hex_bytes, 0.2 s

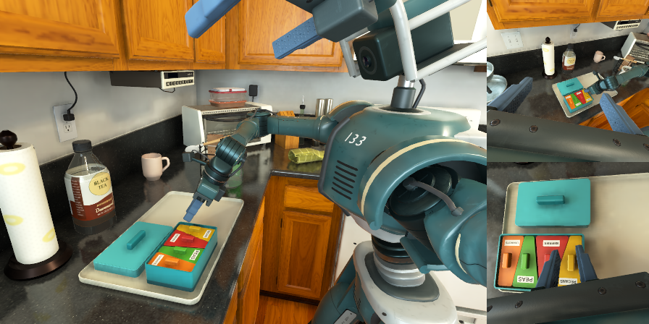R -135 378 645, -52 85 0, 0 0 100, 26. L 4 -30 300, -67 41 61, 71 11 70, 110. Base. Camera 1398, 1 33 94, 100 -2 0

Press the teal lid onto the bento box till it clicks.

9168298519977D8553AE3800800800800800800000800800800
